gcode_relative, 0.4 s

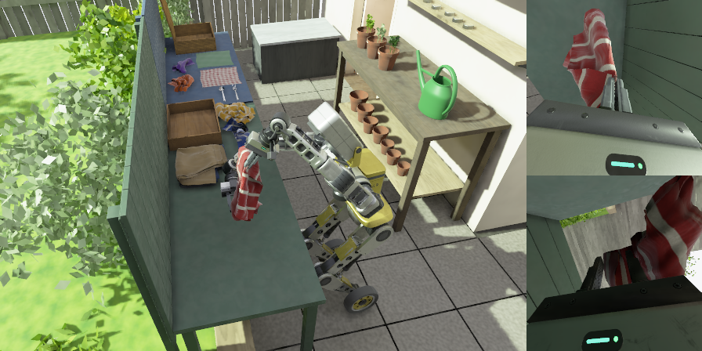R 561 52 985, 15 96 -25, -99 15 -1, 40. L 510 95 1239, 52 -17 -84, 78 -32 55, 3. Base. Camera 769 1112 2112, -22 -71 -66, -95 32 -3

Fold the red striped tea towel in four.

T1 G91 G1 X0.0 Y2.1 Z-1.0 A0.0 B0.0 C0.0 S0.0
T2 G91 G1 X0.0 Y0.0 Z0.0 A0.0 B0.0 C0.0 S5.2
